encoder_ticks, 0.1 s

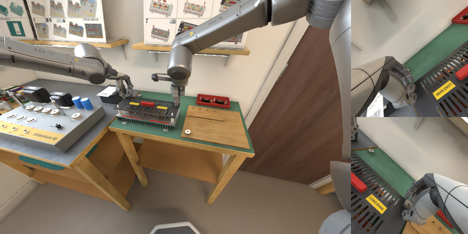R joints 127 43 -117 97 -90 55 -93, 632 -52 98, -1 0 -100, 99 -14 0, 28, tips 15 30 134, 27 74 135, 6 73 136, -11 45 63. L joints 118 64 -122 106 88 -31 47, 717 210 100, -1 0 -100, -92 39 1, 27, tips 15 -29 134, 26 -73 136, 6 -73 135, -11 -44 65. Torso joints 564. Base. Head -5 41. Camera 140 -6 421, 75 -6 -65, -8 -100 0
3491,2539,715,3151,1019,2670,988,28,15,30,134,27,74,135,6,73,136,-11,45,63,3392,2771,661,3256,3047,1696,2580,27,15,-29,134,26,-73,136,6,-73,135,-11,-44,65,564,0,0,2048,1994,2509

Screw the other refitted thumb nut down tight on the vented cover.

3426,2629,759,3167,1038,2528,660,26,15,31,134,26,73,135,7,71,135,-11,43,71,3395,2740,660,3290,2875,1537,2985,26,15,-30,135,26,-71,136,7,-73,135,-11,-43,71,563,0,0,2048,1995,2509
